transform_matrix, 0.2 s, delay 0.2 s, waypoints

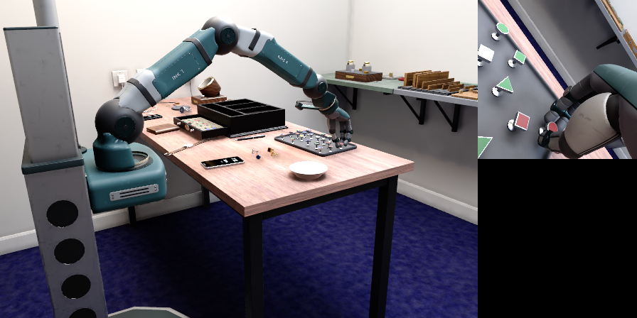R 780 57 27, 7 -12 -99, 97 23 4, 11, tips 15 33 125, 21 59 125, 4 58 126. Base. Camera -80 -1011 419, 39 87 -31, 91 -42 -3
matrix: -0.222 0.973 0.070 0.780 0.966 0.229 -0.118 0.057 -0.131 0.041 -0.991 0.027; gripper: 0.011; thumb: 0.015 0.033 0.125; index: 0.021 0.059 0.125; middle: 0.004 0.058 0.126
base: 0.000 0.000 0.000

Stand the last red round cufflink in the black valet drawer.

matrix: -0.236 0.969 0.066 0.771 0.963 0.243 -0.120 0.065 -0.132 0.035 -0.991 0.068; gripper: 0.000; thumb: 0.016 0.039 0.123; index: 0.021 0.056 0.124; middle: 0.004 0.056 0.125
